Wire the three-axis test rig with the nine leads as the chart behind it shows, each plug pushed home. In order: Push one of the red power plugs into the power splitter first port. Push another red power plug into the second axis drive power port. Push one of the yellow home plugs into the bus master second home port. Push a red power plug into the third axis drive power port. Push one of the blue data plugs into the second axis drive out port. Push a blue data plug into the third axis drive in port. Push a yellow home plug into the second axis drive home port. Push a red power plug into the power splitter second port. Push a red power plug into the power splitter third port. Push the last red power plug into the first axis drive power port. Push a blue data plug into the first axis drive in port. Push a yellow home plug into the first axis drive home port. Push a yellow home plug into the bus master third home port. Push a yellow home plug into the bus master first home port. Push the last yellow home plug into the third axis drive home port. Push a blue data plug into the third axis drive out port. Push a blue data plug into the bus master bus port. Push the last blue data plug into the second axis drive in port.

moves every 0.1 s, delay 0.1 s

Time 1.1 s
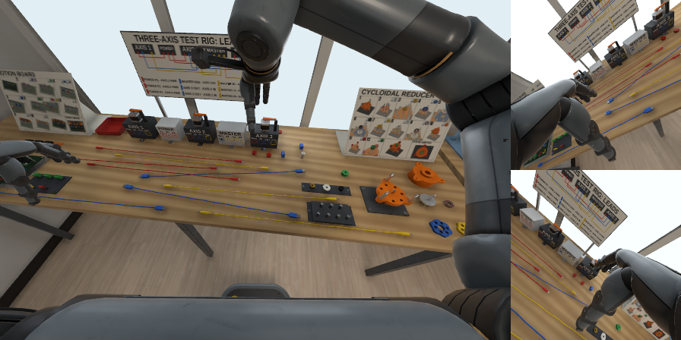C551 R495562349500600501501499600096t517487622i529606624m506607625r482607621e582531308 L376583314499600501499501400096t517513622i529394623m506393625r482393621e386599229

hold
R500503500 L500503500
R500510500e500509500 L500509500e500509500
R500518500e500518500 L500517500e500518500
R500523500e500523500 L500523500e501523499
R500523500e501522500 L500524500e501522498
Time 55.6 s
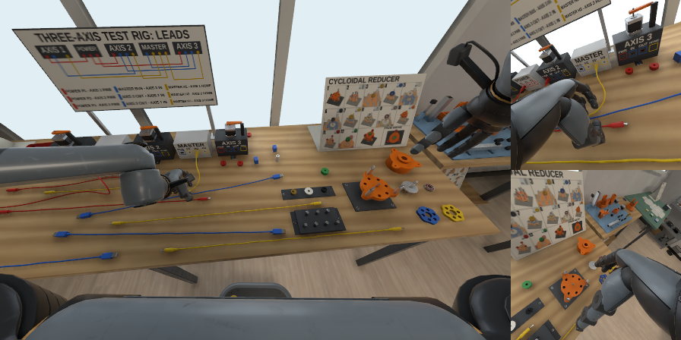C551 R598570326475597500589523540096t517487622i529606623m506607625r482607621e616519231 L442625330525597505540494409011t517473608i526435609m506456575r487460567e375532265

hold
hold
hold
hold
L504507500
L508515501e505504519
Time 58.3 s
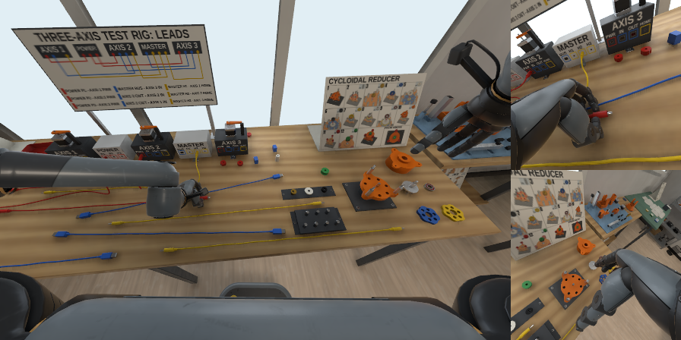C551 R598570326475597500589523540096t517487622i529606623m506607625r482607621e616519231 L447641331525597505539495408000t517466608i525443610m506456575r487460567e379540280

Lt501492496i499508495m500500497r500500497
Li499509495
Lm500500497r500500497
Lm500500497r500500497
Lt502492497m500500497
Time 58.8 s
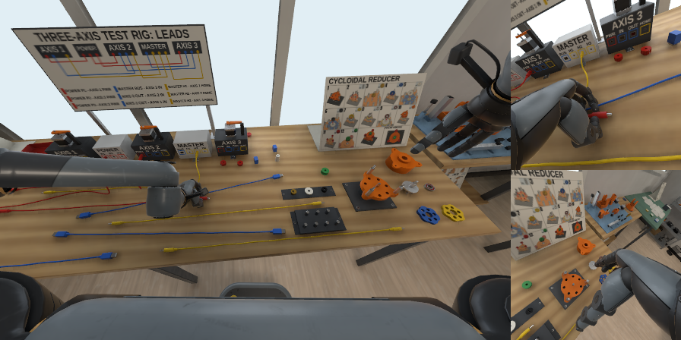C551 R598569326475597500589523540096t517487622i529606623m506607625r482607621e616519231 L447641331525597505539495408000t516465607i525444609m506456570r487460563e379540280

L500499498t502490495i499510494m500500497r500500497
L500496498t503490495i499511494m500500497
L500488499m500500497r500500497
L501478501500499500500t503492497i499508496m500500497r500499497
L502471503499494499500t502496498i499505497m500500497
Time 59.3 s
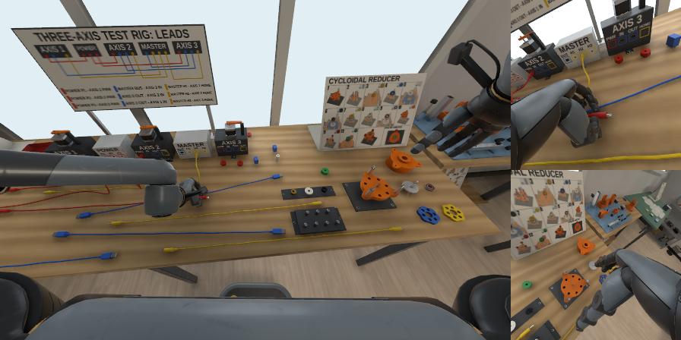C551 R598569326475597500589523540096t517487622i529606623m506607625r482607621e616519231 L448636331525597505540494409000t516465607i525445609m506456566r487459558e378537277

L505467506499487499500
R500500500 L508476510498480499500t502495498i499506497m500499498r500499499e510493517
L510490513497474498500t503493497i500507496e517500531
L511499515497472498500t503491497i500508496r500499499
L511501516497471499500t503490496i499509495
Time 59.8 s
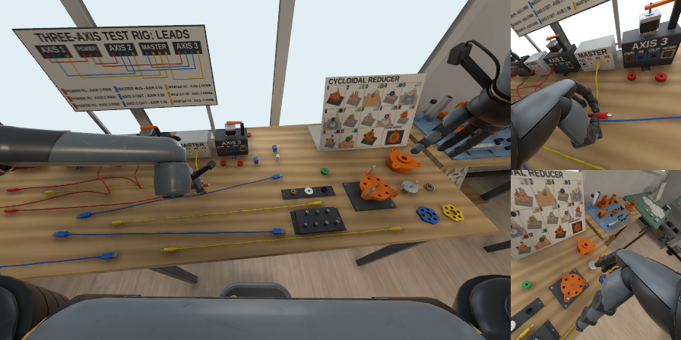C551 R598570326475597500589523540096t517487622i529606623m506607625r482607621e616519231 L451626336525596511571489430000t516466607i525445609m506455563r487458557e384536287

L511501515497471499500t503489495r500499500
L511500514497471498500i499510494
L511500514497471498500
L510501514497472498500
L511501514498472498500
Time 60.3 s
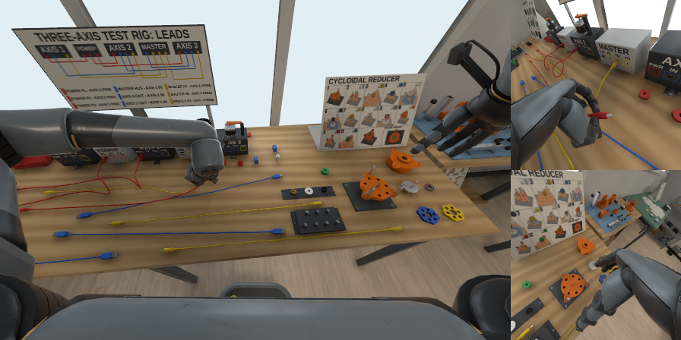C551 R598570326475597500589523540096t517487622i529606623m506607625r482607621e616519231 L457626345521596518596483478000t516465607i525445609m506455563r486457557e397542302

L511501515498472498500
L511500515497472498500
L511500514497472498500
L509501512498475499500
L507501510499480499500
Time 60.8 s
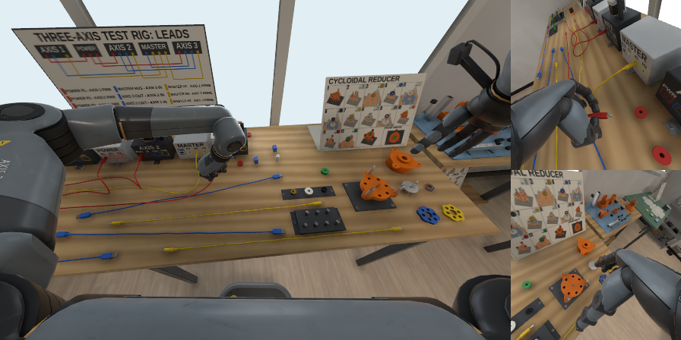C551 R598570326475597500589523540096t517487622i529606623m506607625r482607621e616519231 L462627352514597522594480529000t515465607i525445609m506455563r486457557e409549310

L505500507499486499500
L503500504499492499500
L501500502500496499500t503492496i499508495
Lt503495498i500505497
hold
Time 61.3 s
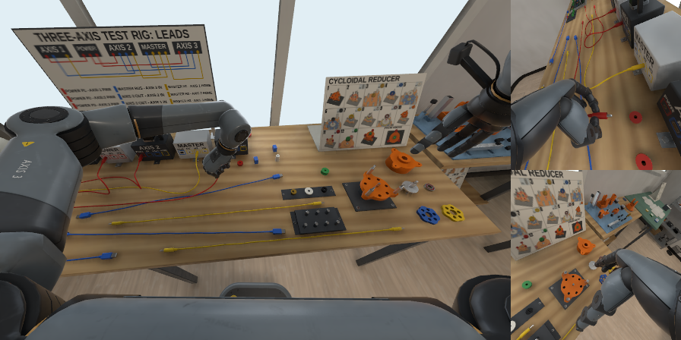C551 R598570326475597500589523540096t517487622i529606623m506607625r482607621e616519231 L464627354512597523588479543000t516465607i525445609m506455563r486457557e412551311

hold
Lt502495498
hold
hold
L498503512501495501500
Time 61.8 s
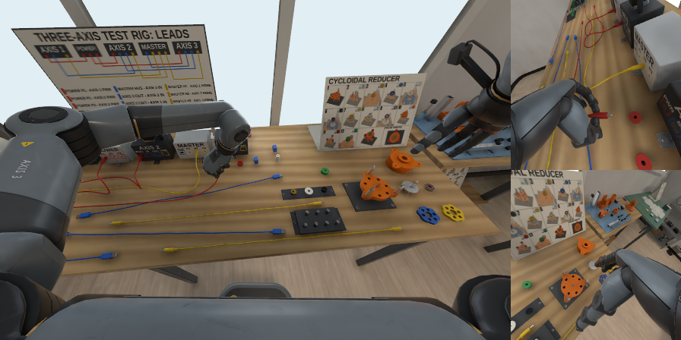C551 R598570326475597500589523540096t517487622i529606623m506607625r482607621e616519231 L464627354512597523588479543000t516466608i525445609m506455563r486457557e412551311

L495506524503490501500
L495509532502492500500
L496510534t502494497i500506497
L497508530t502493497i499507496
L498506525t502492496i499508495
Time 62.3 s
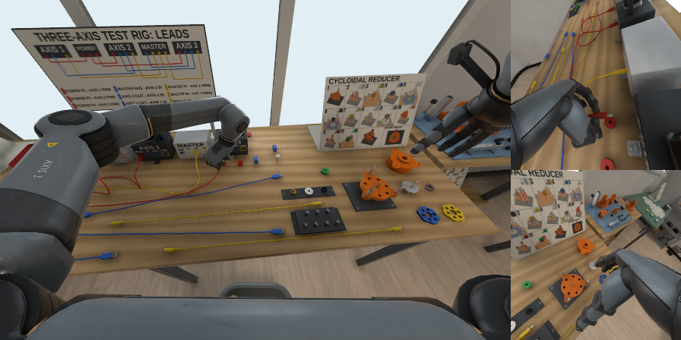C551 R598570326475597500589523540096t517487622i529606623m506607625r482607621e616519231 L462631370509596525583479551000t516466607i525445609m506455563r486457557e420555314

L499503518t502491496i499509495
L499501512t503490495i499510494
L499500509t503489495
L499500506501500500500
L500500504t503493497i499507496
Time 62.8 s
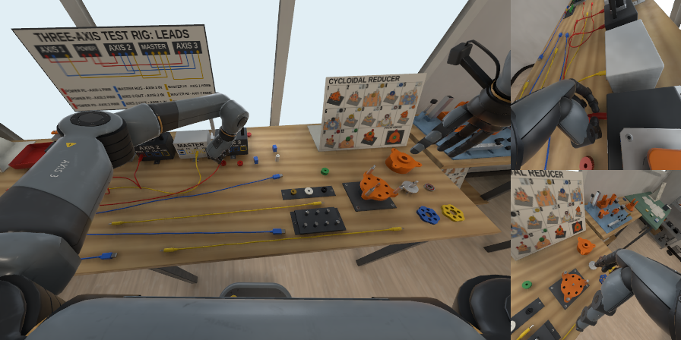C551 R598570326475597500589523540096t517487622i529606623m506607625r482607621e616519231 L461632377509596526583478551000t515465607i525445609m506455563r486457557e424556315

L500499503t503496498i500504497
Lt503495498i499506497
L500500502t503493497i499507496
Lt503492497i499508496
Lt503491496i499509495
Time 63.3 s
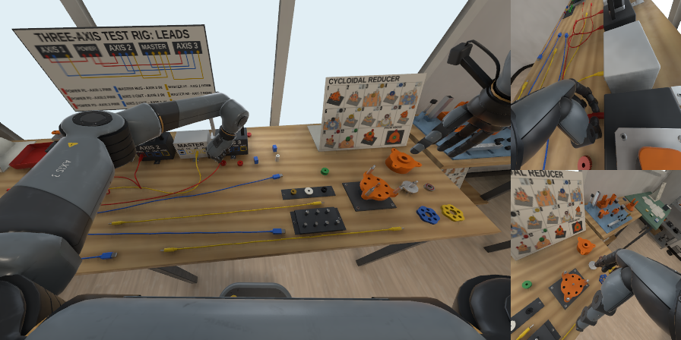C551 R598569326475597500589523540096t517487622i529606623m506607625r482607621e616519231 L461632377509596526583478551000t515465607i525445609m506455563r486457557e424556316

Lt504488495i499512493m500500501
L500500502t505482490i499518488
L501500503t506480489i499519487
L501500503i499520486
L501500503t506481489
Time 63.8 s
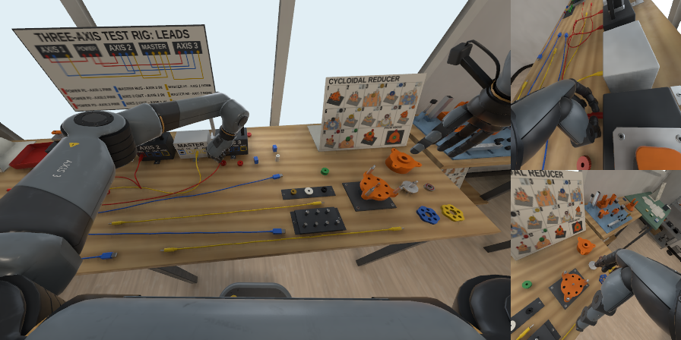C551 R598569326475597500589523540096t517487622i529606623m506607625r482607621e616519231 L461632378509596526583478551000t515463607i525445609m506455564r486457557e425556316

L501500504m500500499
L501500506
L502499507
L502499508
L502500509
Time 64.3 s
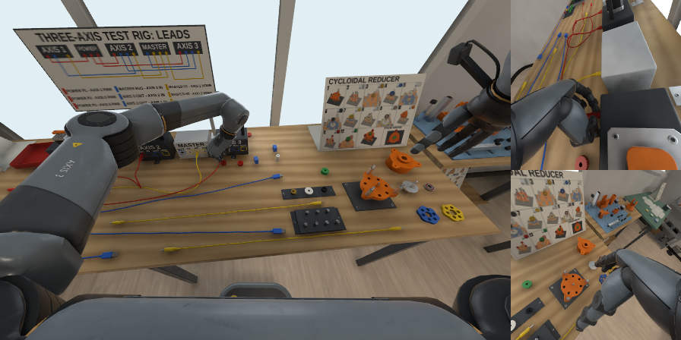C551 R598569326475597500589523540096t517487622i529606623m506607625r482607621e616519232 L461632379509596526583479551000t513462606i525445609m506455563r486457557e427557316

L502500510
L502500511
L503500512
hold
L503500508
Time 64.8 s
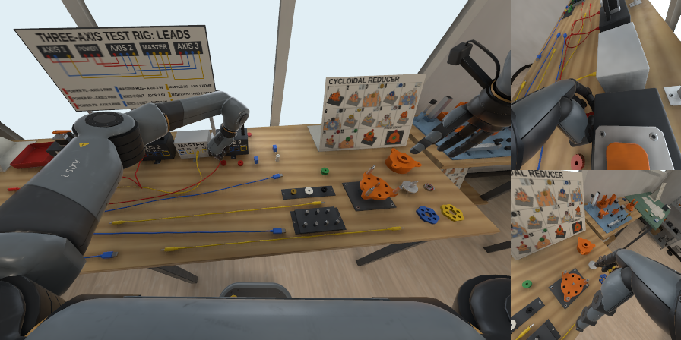C551 R598569327475597500589523540096t517487622i529606623m506607625r482607621e617519232 L462633382509596526583479551000t511461606i525444609m506455563r486457557e429557317

hold
hold
hold
L501500505t507487493i499516490
L500500503t502496498i499506497
L499500502t500501500i500499500
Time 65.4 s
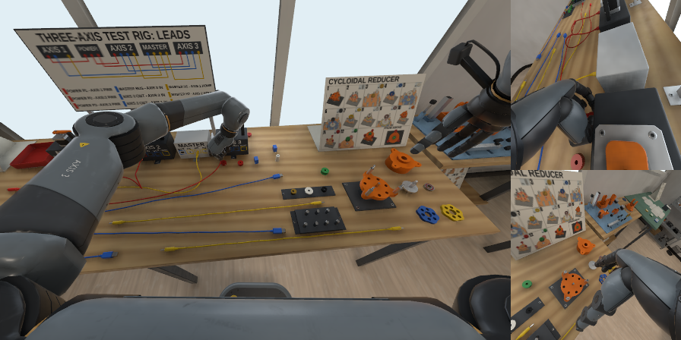C551 R598569326475597500589523540096t517487622i529606623m506607625r482607621e616519232 L461632381509596527583478551000t511461606i525444609m506455563r486457557e428557317

L499500501t500501500
Lt500502500i500499500
Lt500502500i500498500
R499500501 L499500500t502506501i501495500m500500502r500501502
Lt505507501i501495499m500501506r500501505
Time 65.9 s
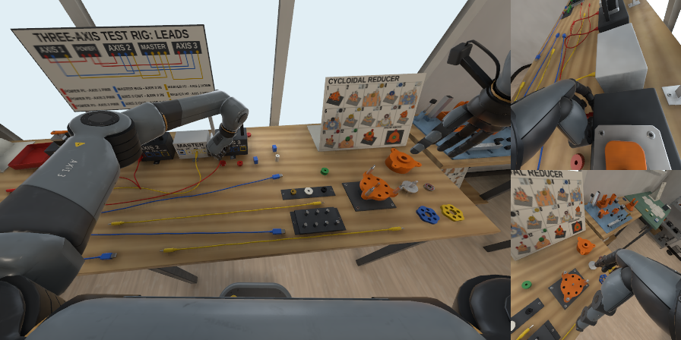C551 R598570326475597500589523540096t517487622i529606623m506607625r482607621e616519231 L461632381509596527583478551000t511464606i525441610m506455563r486457557e427556316

L499500500t505506501m500500506r500501505
L499499499t504502501i500499500m500500506r500501505
R500500499 L499490497t504501501m500500506r500501505
L499480493i500501500r500501504
L499473482500504501500t503500501m500501504r500501503
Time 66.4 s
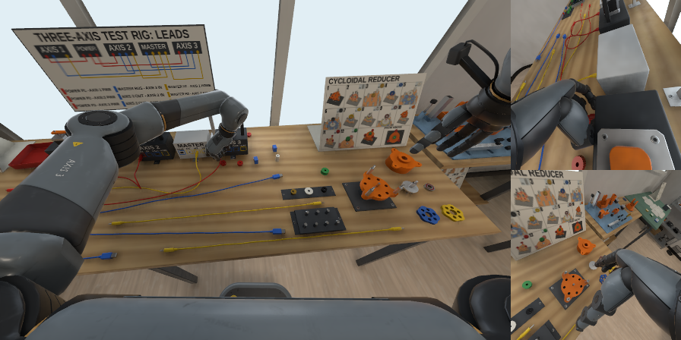C551 R598570326475597500589523540096t517487622i529606623m506607625r482607621e616519231 L460629380509596527584478550007t517470608i525437609m506456572r487459564e424554315

R500499499 L499472470499507502500t500499500
L500480463499509502500m500500501
L502489463499510502500r500500501
L502496472499508501500
L501498483499505501500
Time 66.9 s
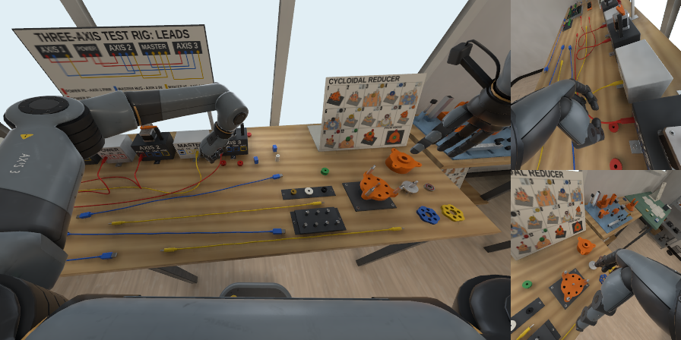C551 R598569326475597500589523540096t517487622i529606623m506607625r482607621e616519231 L461619364510596526591481538006t517469608i525438609m506456575r487460566e412547312

hold
L500500498499501500500
R500500500
hold
hold
